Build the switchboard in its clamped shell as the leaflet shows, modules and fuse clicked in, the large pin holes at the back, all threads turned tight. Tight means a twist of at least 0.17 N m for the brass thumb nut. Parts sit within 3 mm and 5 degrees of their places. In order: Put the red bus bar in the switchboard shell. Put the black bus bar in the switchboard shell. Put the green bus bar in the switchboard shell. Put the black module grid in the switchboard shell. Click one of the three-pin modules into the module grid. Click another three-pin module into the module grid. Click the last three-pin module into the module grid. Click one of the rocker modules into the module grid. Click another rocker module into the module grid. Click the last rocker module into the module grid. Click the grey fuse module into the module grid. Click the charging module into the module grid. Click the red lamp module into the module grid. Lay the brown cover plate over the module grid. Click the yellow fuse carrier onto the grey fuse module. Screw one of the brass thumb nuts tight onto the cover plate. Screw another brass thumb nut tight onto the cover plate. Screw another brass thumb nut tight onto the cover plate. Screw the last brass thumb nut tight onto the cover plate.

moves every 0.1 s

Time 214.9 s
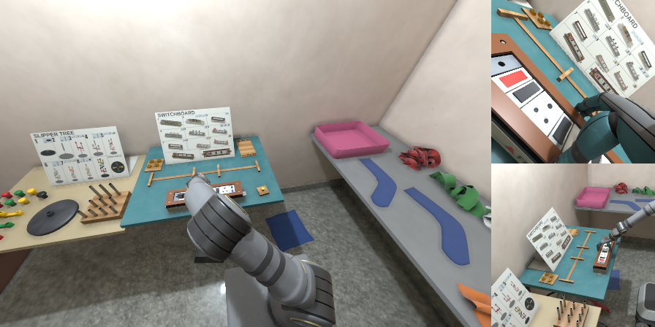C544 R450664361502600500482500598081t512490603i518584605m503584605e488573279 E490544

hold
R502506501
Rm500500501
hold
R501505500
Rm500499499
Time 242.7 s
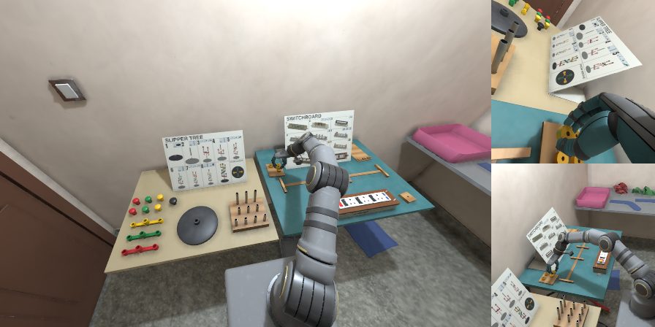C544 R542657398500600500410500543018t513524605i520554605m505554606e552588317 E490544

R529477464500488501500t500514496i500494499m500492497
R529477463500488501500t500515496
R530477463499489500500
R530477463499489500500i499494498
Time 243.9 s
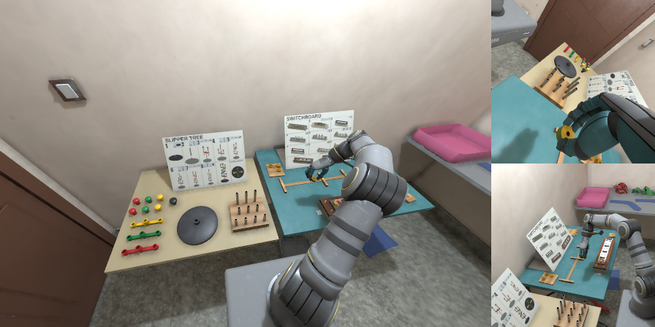C544 R573637360500600501400500501017t512524605i520553605m506554606e562572297 E490544

R533511460499483500500e508501494
R535523458499481500500
R536533457499479500500
R533537461500480500500
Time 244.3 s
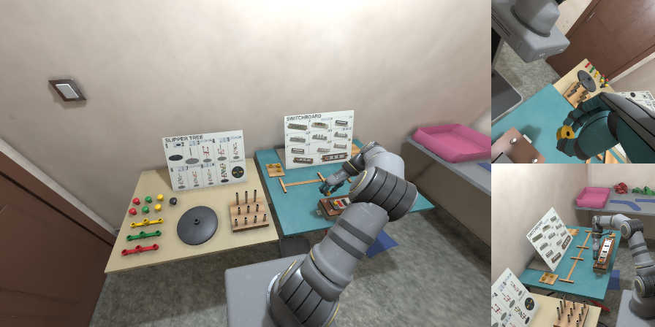C544 R585645346500600500402500479017t512524605i520553605m506554606e566573295 E490544

R527537467500483500500
R518531479500489500500
R509526488499494500500
R503516496
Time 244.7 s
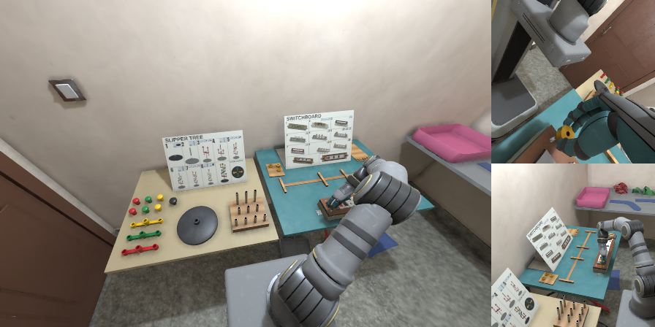C544 R591656339499600500406499466017t512524605i520553605m506554606e570576296 E490544

R501508499500499499500
hold
Rt502515495
hold
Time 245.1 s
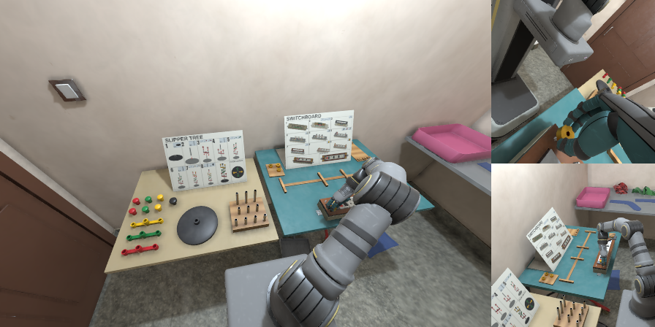C544 R591657339500600500406500466017t513524605i520553605m506554606e570577296 E490544

hold
R499502501499500500500
R498505501
R498506501
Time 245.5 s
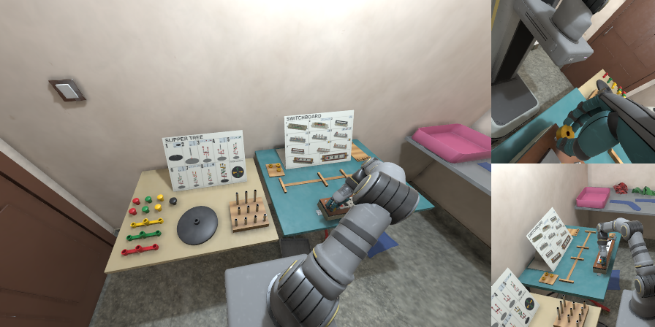C544 R591658339500600499406500466017t513525604i520553605m506554606e571577296 E490544

R499506501499500500500
hold
hold
hold
hold
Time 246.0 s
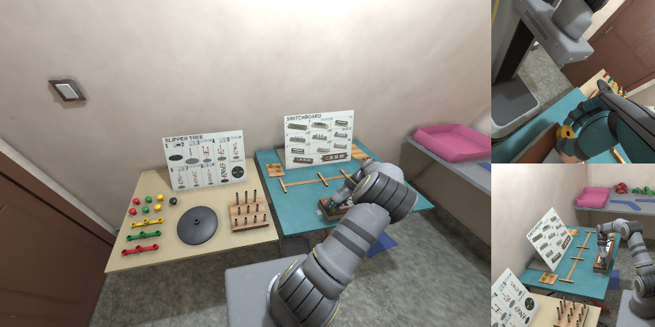C544 R591660339500600499406500466017t513524604i520553605m506554606e571578297 E490544

hold
hold
R499500500
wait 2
R499503501
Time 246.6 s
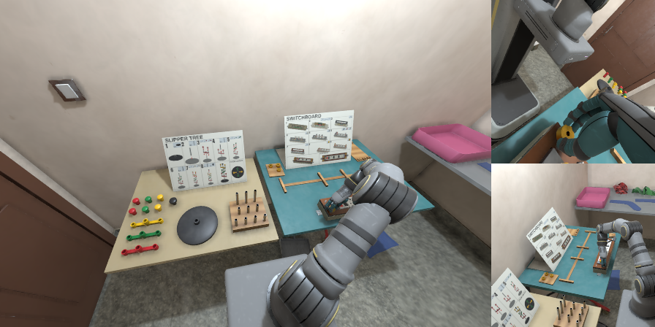C544 R591660339500600499406500466017t513524604i520553605m506554606e571578297 E490544

R499506501t500511497i499495499m500494498
Rt500504499i500498499m500498499
R499503500t500499500i500501500m500501500
Ri500502500m500502500
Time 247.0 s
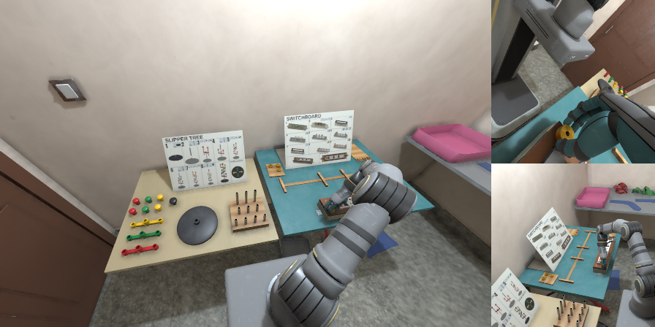C544 R591661339500600499406500466020t514522605i521554605m506555606e571579297 E490544

Rt500499500i500502500m500503500
Rt500498500i500503500m500503500
Rt499496500i500503500m500504500
Ri500503500
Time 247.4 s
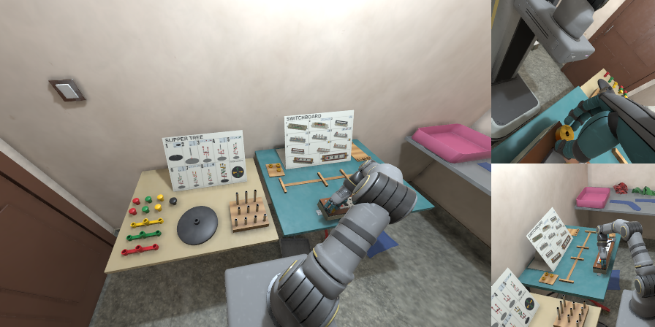C544 R591661339500600499406500466025t514521605i521557605m506558606e571579297 E490544

Rt499496500
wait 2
R500499501t499497500
R500497501
R500496501
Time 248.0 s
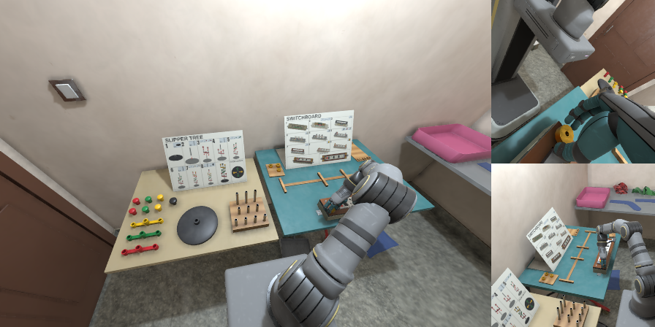C544 R591661339500600499406500466029t513517604i521558605m506560606e571579297 E490544

R500497500t500501500
Rt500502500
hold
hold
R501500500
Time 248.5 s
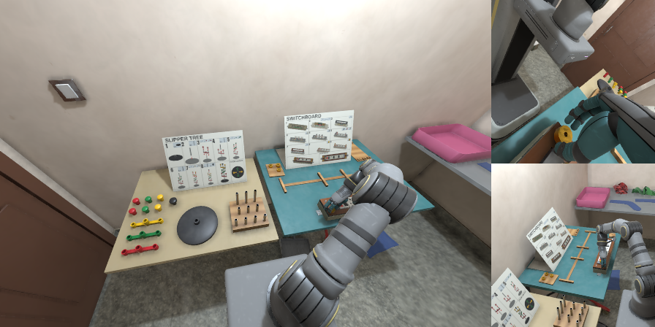C544 R591660339500600499406500466028t513519604i521558605m506560606e571578297 E490544

hold
Ri499501500
Rt500503500i499498500m500496499
R500500500t500505500i500496500m500494499
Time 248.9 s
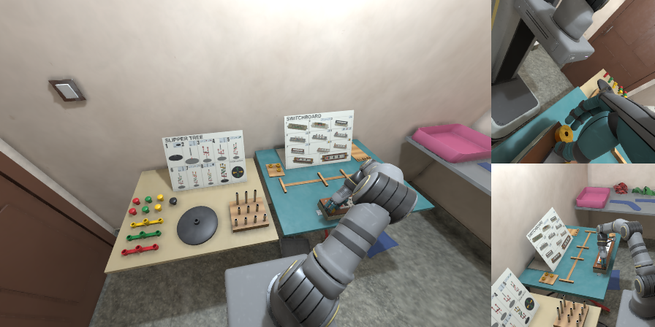C544 R591660339500600499406500466026t513520604i520558605m506558605e571578297 E490544

R500501500m500494500
Rt500504500i500496500m500495500
R500501500500502500500t500499500i500496500m500501500
R500501500500513500500i500496500
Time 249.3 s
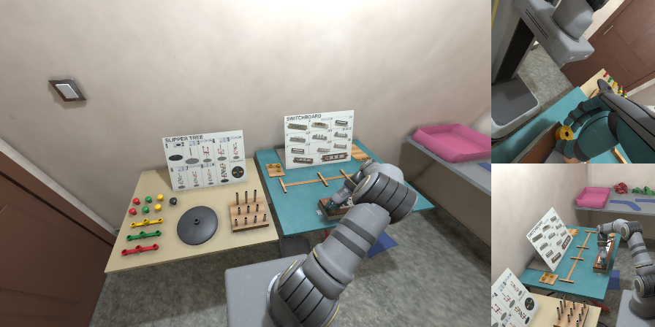C544 R591660339500600499406500467021t513522605i520554605m506555605e571579297 E490544

R500501500500526499500t500504499i500499500m499497499
R500500500500544499500t500510498i499497499m499494499
R500499501500558499500
R500499501501567499500t501510498i499496499m500493498
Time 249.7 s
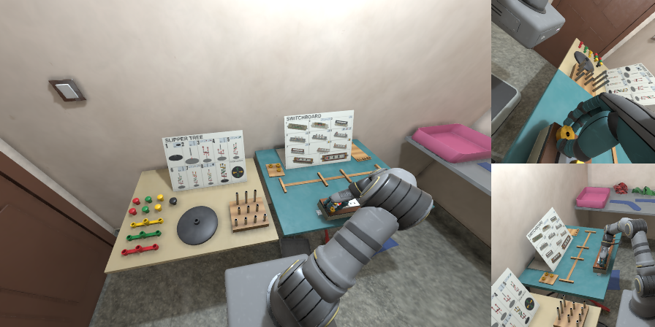C544 R591661339501600498402501519018t513524604i520553605m505554606e571574292 E490544

R500499501501570499500t501511497i499496498
R500499501501571499500t500512496i499495498m500493497
R501499501500569500500t500514496i499494498m500492497
R501499500500560500500t500516495
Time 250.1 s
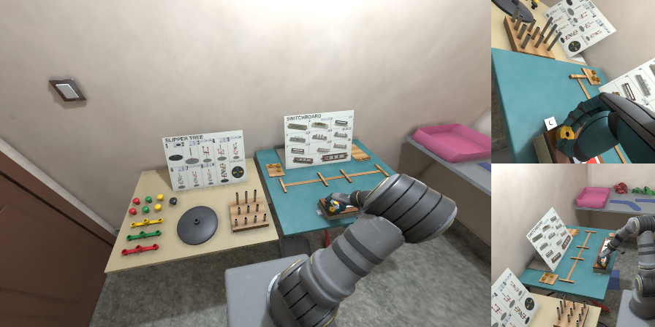C544 R591661339500600499447501585017t514524604i520553605m506554605e563564282 E490544

R501499500500547500500
R501499500500529499500
R501499500500512499500t500511497i499496499m499493498
R501498500500493500500t500504499i500498499m500498499
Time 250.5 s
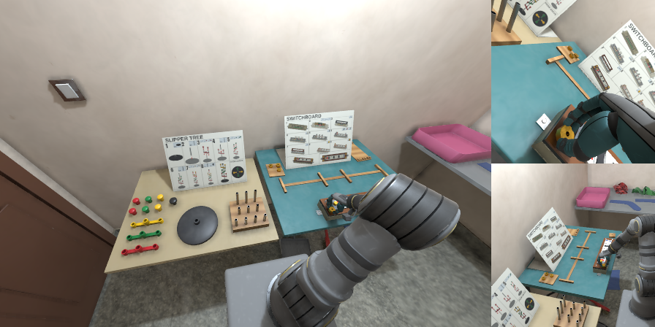C544 R591661339500600499477501597018t513524604i520553605m506554606e557559278 E490544

R501498500500477500500t500499500i500501500m500500499
R501498501500457501500t500498500i500501500m500501500
R500499501500442501500t499498500i500501500m500502500
R500500500500433501500t499498500i500502500m500503500
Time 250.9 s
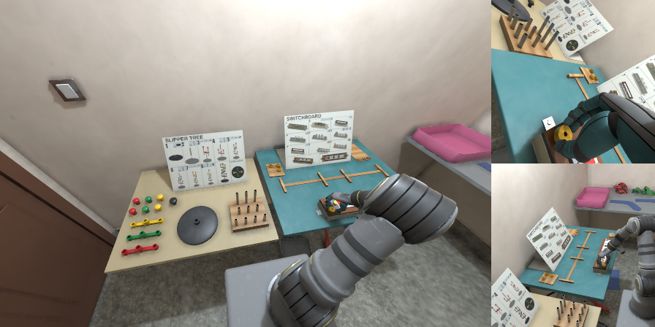C544 R591660339500600499433501575022t514521604i520555605m506556606e562563282 E490544

R500501500499429501500t499498500i500503500m500503500
R500500499499429501500t500498500
R500500499499431501500t499504500i499498500m500496500
R500501500499441501500t499505500i500496500m500494500
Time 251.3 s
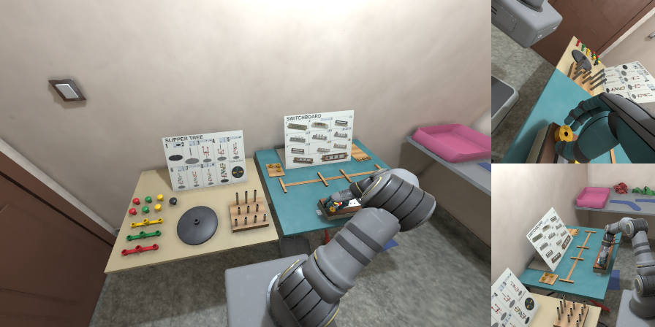C544 R591660339500600499400500502023t513521604i520556605m506556606e571573291 E490544

R500501500499454501500
R500501500499472500500t500501500i499500500m500499499
R500501500500488500500t500506498i499498499m500497498
R500501500500508499500t501512496i499495498m499494497
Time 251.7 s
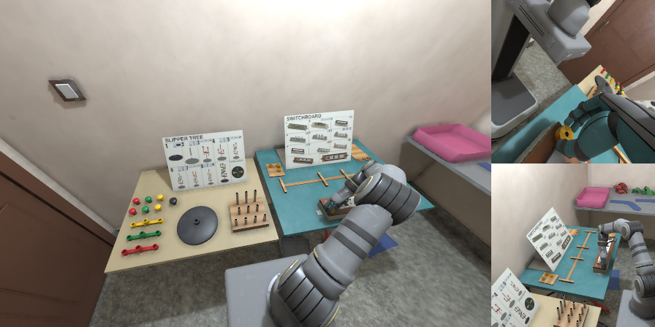C544 R591660339500600499404500471019t513523604i520555605m506555605e572578296 E490544

R500501500500525499500t501514496i499494498m499492497
R500500500500544499500t501510497i500495499m500493498
R500500500500558500500
R500500500500567500500t501511497
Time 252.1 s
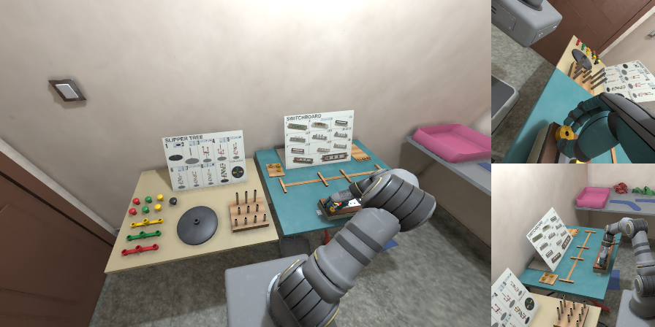C544 R591661339500600499402501522018t513524604i520554605m506554605e571574291 E490544

R500500500500570500500t501513497i499495499
R500500500500572499500t501515496m499492497
R500500500500570499500i498494499
R500500500500561499500t502515495i498494498
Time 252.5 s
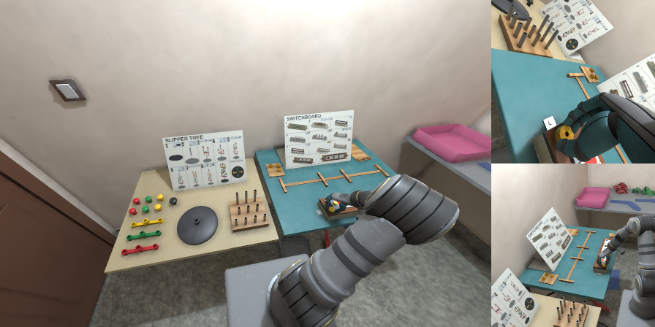C544 R591661339500600499450501587018t512524604i520553605m505554605e563563282 E490544

R500500500500548499500
R501500500500529500500
R500500500500514500500
Rt501510498i500496499m500495498
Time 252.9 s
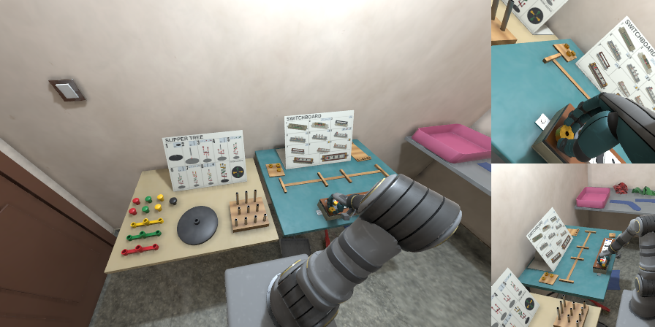C544 R591661339500600499483501598017t513525604i520554605m505554605e556559278 E490544

R500500500
Rm500494498
Rt501510497i499496499
R500500500500493500500t500505499i499498500m500497499
R500499501500481500500t500499500i499500500m500499500
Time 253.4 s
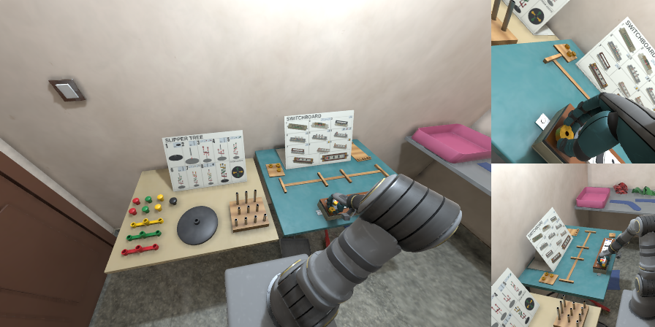C544 R591660339500600499479501598019t513524604i520555605m505555606e556559278 E490544

R500498501500464500500i500501500m500501500
R500499501500448501500t500498500i500501500m500502500
R501499500500437501500t499498500i501503500m500503500
R501500500500431501500t499498500i500503500m500503500
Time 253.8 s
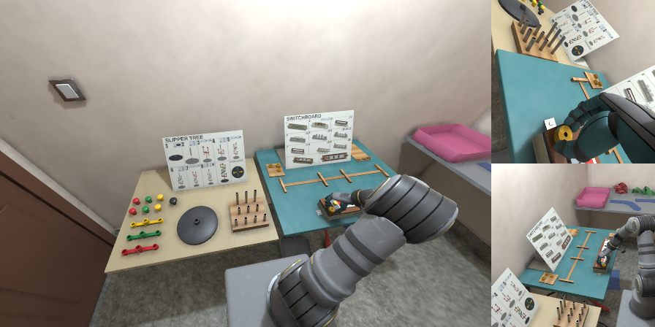C544 R591660339500600499427501569024t513521605i520556605m505557606e564564282 E490544

R500501500499429501500
R500501500499429501500m500502500
R500501500499435501500t500506500i500495500m500494500
R500500501499445501500i500495500m500494500
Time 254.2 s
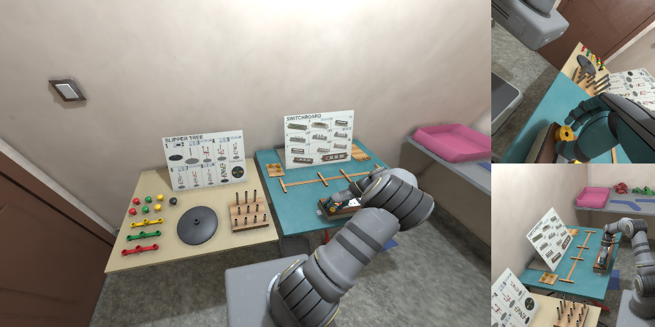C544 R591660339500600499400500495022t513522605i520556605m505556606e571575292 E490544

R500501501500461500500t500506500i500495500
R500501501500478500500t500503499i500499500m500498499
R500501500500498500500t500509497i499496498m500495497
R500501500500516500500t500515495i499493498m500493497
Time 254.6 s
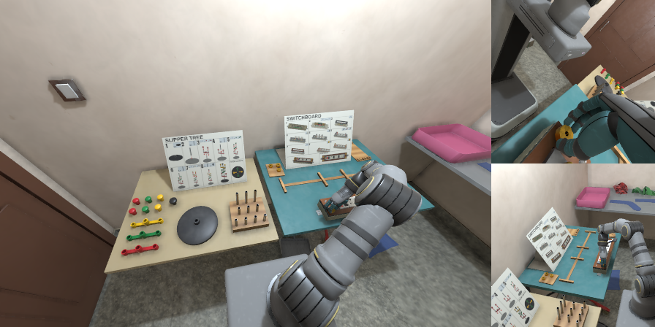C544 R591661339500600499404500473018t513524605i520554605m505554605e572578296 E490544

R500500500500535499500t500517495i499492498m500492497
R500500500500552499500t500511497i499495499m500495498
R499500500500563499500
R499500501500569500500t502511497e480470474
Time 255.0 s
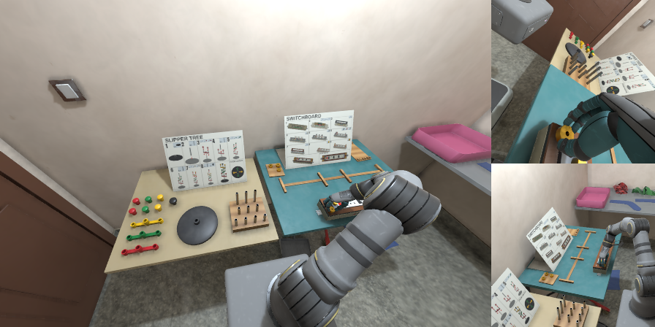C544 R591661339501600499405501532018t512524604i520554605m505554605e571572290 E490544

R500499501500571500500t502513496i499495498m500494498
R500499501500571500500t502515496i499494498m500493498
R500499500500565499500t502517495
R500500500500555499500
